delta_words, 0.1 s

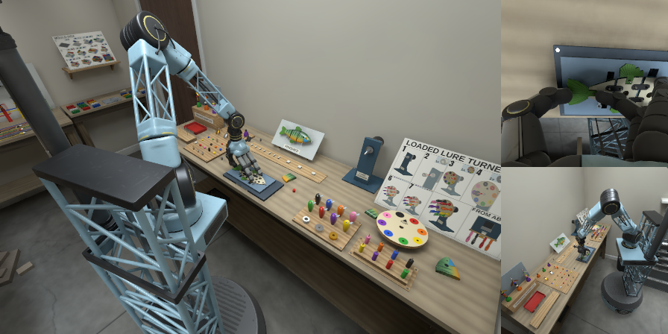R -90 742 1005, 3 100 -3, 71 -4 -70, 38, tips 0 -32 158, 30 120 161, 0 29 160, -30 118 162. Base. Camera 773, -3 59 81, 100 4 0

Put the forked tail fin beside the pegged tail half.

R right 0 close 2t500501500i500500500m500498499r500501499
